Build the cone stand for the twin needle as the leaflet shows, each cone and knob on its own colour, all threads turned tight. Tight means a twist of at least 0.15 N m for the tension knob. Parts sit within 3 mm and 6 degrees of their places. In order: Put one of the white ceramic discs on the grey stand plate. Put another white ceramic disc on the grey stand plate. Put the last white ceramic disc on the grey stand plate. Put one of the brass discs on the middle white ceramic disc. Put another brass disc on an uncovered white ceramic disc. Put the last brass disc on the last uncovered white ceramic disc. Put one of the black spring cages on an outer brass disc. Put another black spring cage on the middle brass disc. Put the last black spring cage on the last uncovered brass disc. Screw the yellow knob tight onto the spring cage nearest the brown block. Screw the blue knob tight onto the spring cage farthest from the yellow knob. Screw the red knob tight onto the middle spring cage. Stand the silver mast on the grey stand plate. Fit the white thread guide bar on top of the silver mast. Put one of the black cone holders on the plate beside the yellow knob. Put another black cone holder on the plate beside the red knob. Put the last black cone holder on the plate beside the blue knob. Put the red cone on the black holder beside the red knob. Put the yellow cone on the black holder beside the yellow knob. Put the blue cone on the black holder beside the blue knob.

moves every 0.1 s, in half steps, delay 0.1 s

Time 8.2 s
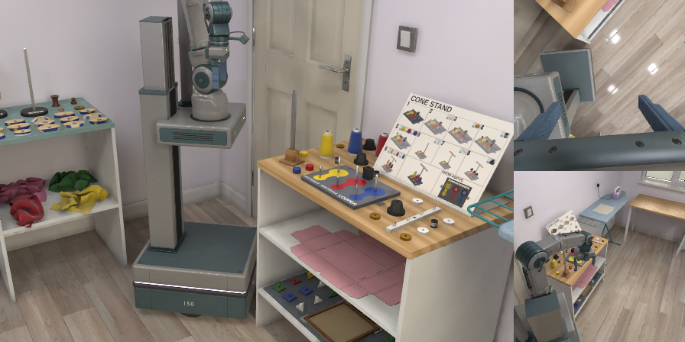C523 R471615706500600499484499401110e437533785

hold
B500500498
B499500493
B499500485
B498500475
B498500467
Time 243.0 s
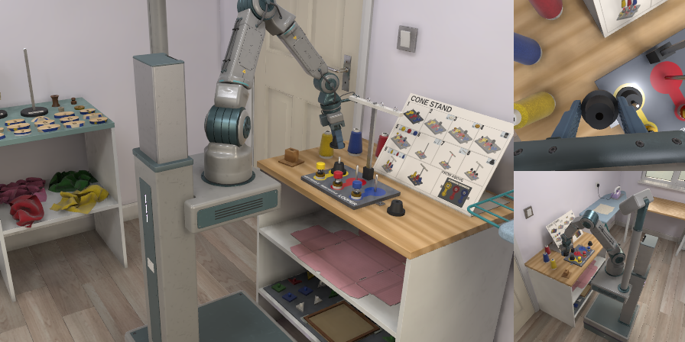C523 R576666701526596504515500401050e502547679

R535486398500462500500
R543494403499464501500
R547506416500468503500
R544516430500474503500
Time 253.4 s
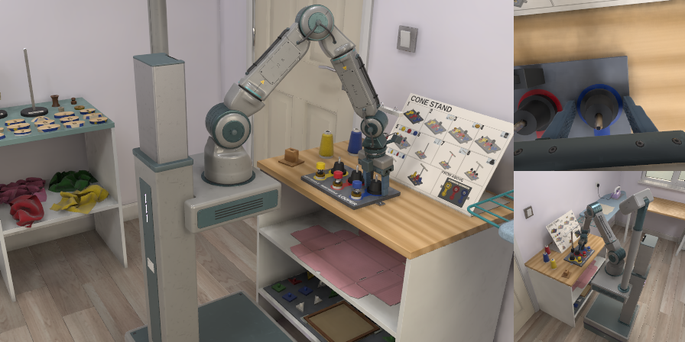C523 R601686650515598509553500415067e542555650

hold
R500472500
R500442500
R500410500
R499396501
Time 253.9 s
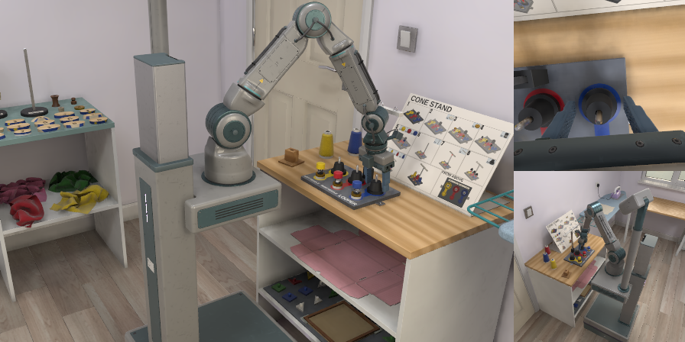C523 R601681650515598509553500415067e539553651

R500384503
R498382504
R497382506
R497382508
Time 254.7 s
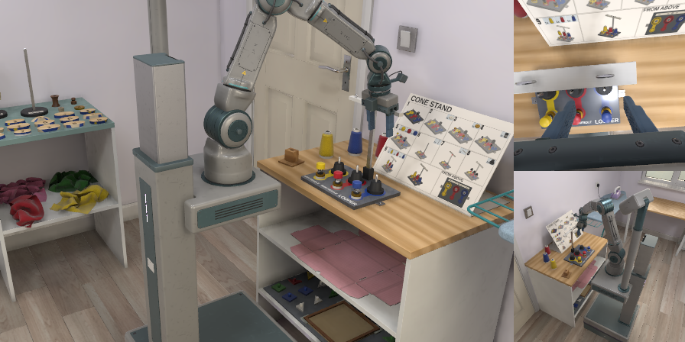C523 R599635653515598509553500415067e512537646

R489398549
R489414569499500501500
R495450593
R505484609498500504497e517512547
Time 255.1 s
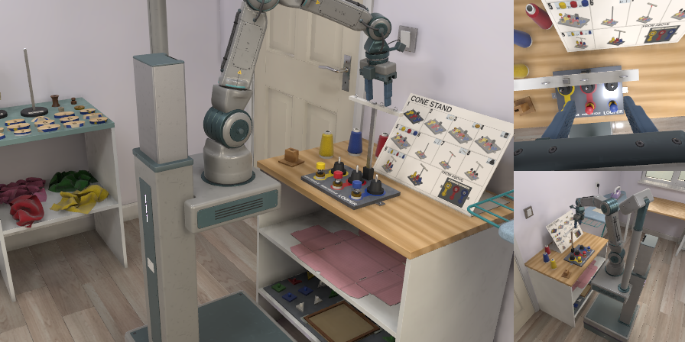C523 R597614662514599509553500415067e504535644

R521508615
R536514615
R548516609499500501500
R556514605499500501500
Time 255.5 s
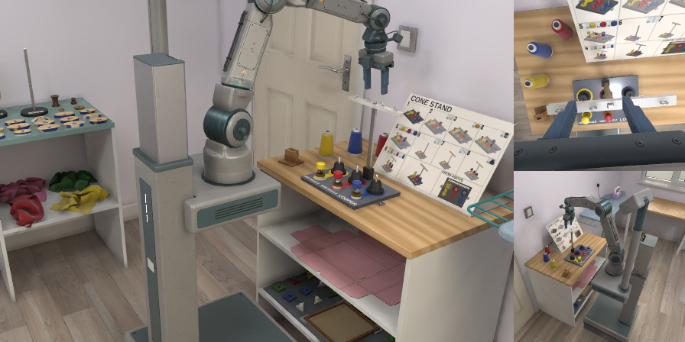C523 R600613685512599508553500415064e510538655

R560516603
R560516603500500503500
R557518603
R556526602500500503500
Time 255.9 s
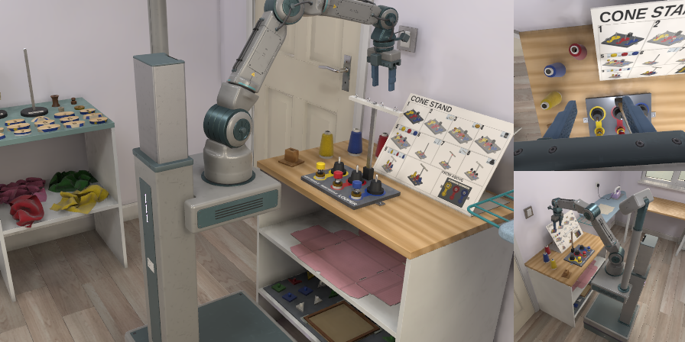C523 R611616706511599506553500415064e524549669

R545546593
R535570580500500500500
R523594561500500500500
R516606543
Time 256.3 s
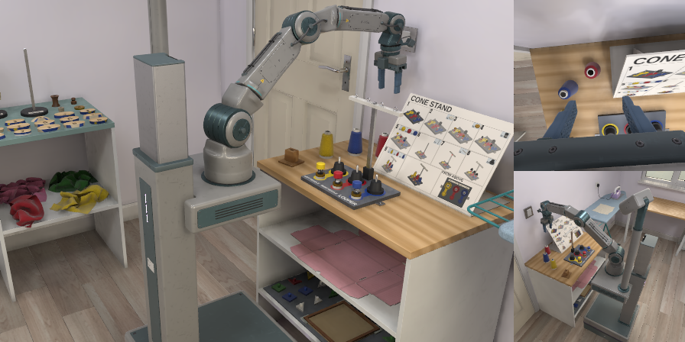C523 R620625724509599506553500415064e537566681

R509614524
R505616514
R501610510
R500598506e507532521
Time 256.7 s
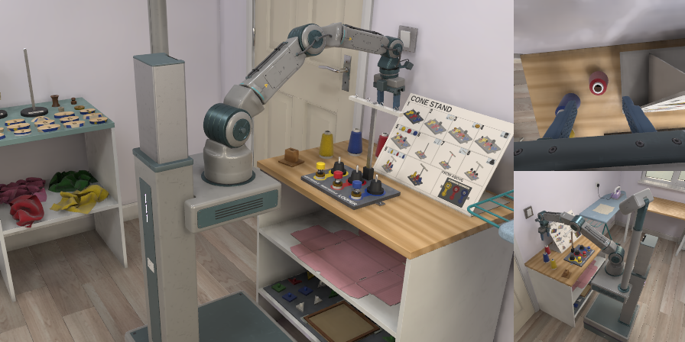C523 R623647731509599505553500415064e541575686

R500576503500500500500
R500556500
R500530500
hold
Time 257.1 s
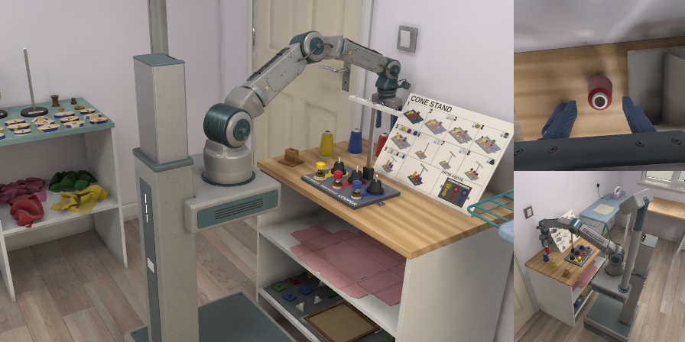C523 R623664732509599505553500415064e543581689

hold
R500518500
R500538500
R500550500
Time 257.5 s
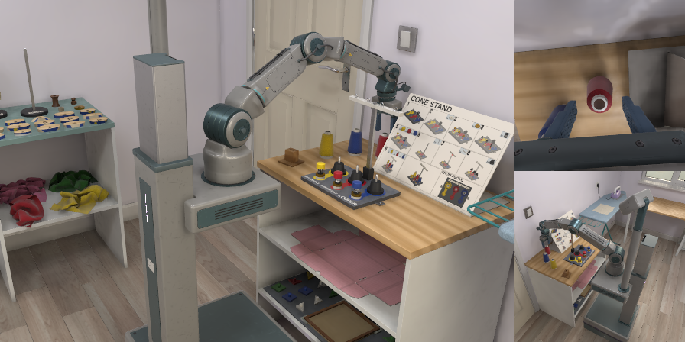C523 R623666732509599506553500415064e543582690

R500544500
R500536500
R499528499
R500518500
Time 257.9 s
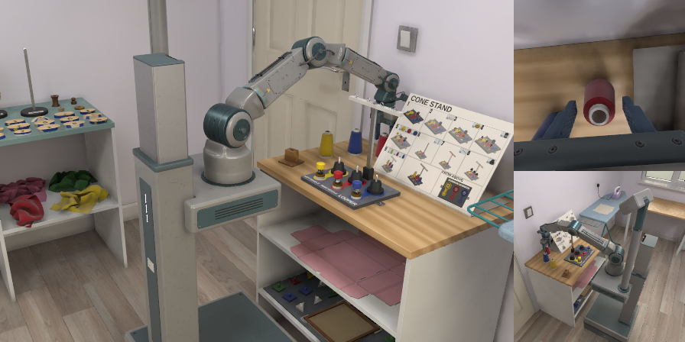C523 R623675732509599505553500415064e544586691

R500508500
hold
hold
R500500500500500500460
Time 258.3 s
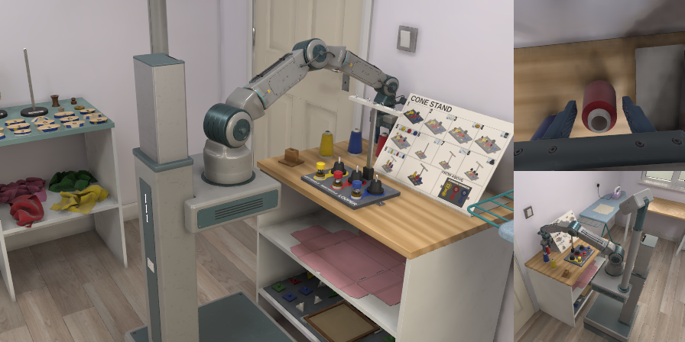C523 R623678732509599505553500415064e545587691

R500500500500500500460
R500500500500500500460
R499500499500500500490
R499500499500500500490
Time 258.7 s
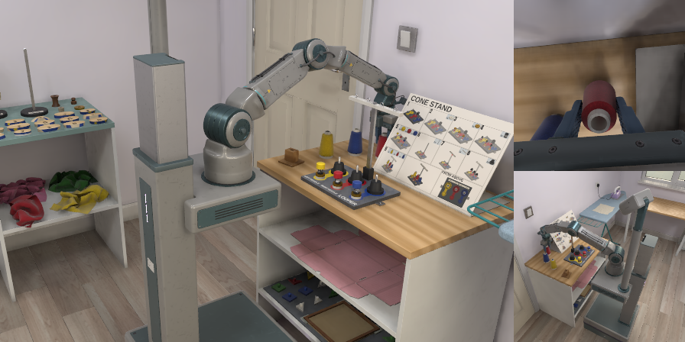C523 R623678732509599506553500415046e545587691

R500500500500500500490
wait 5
R500474500
R499444499
R496412498
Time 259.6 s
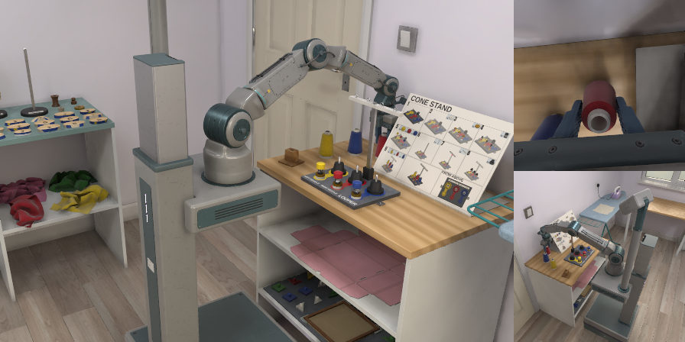C523 R623677732509599505553500415046e545586691

R492398497
R486388497
R479386495
R465390492
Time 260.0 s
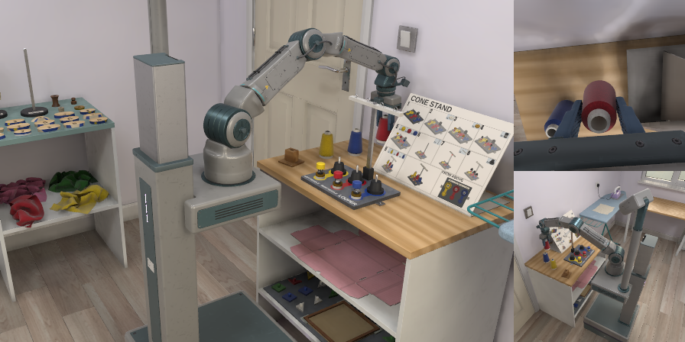C523 R621657731509599506553500415046e541577688

R454396489
R437406483
R424418478
R410436473e419424470
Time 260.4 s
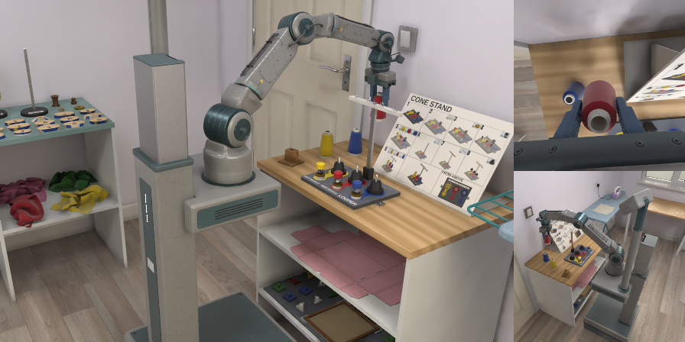C523 R612636729509599506553500415046e531563683

R402452467
R396470461
R395480457
R398488448
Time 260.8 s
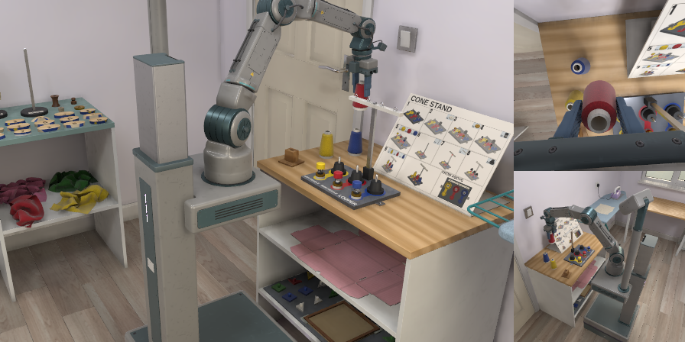C523 R594626723509599506553500415046e514548675

R401490443
R410490429
R423488416499498501500
R448486403
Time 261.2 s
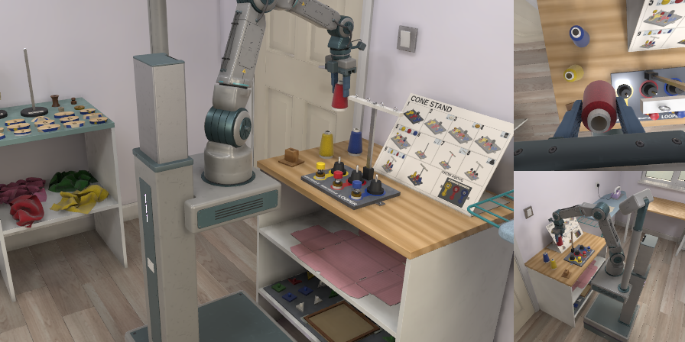C523 R574624712509599506553500415046e500537660

R477484395
R511484393
R538486398
R561502408
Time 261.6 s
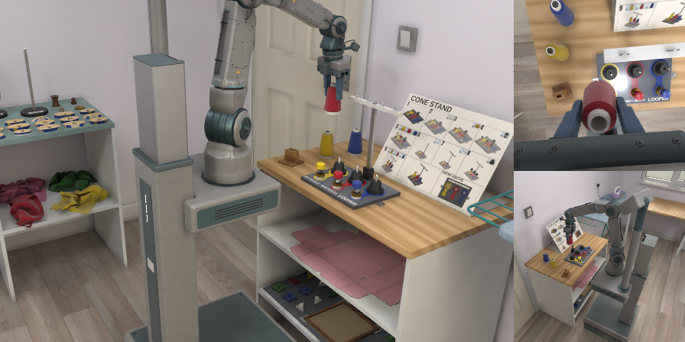C523 R568621691509599506554500416046e493533644

R571522418
R568554435
R555578450
R540598467
